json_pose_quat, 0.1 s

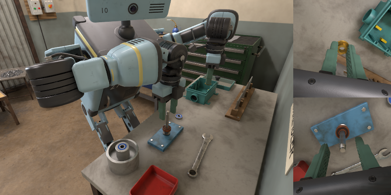R 445 -67 971, 0 0 -100, -1 100 0, 46. L 444 185 1017, -1 0 -100, -50 86 0, 16. Base. Camera 769 -451 1323, -65 57 -50, 67 74 -1
{"right": {"position": [0.445, -0.067, 0.971], "rotation": [0.001, 0.003, -1.000, -0.001], "gripper": 0.046}, "left": {"position": [0.444, 0.185, 1.017], "rotation": [0.003, 0.262, -0.965, -0.001], "gripper": 0.016}, "base": [0.000, 0.000, 0.000]}

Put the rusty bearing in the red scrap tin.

{"right": {"position": [0.445, -0.066, 0.931], "rotation": [0.000, 0.002, -1.000, -0.004]}, "left": {"position": [0.444, 0.184, 1.017], "gripper": 0.008}}
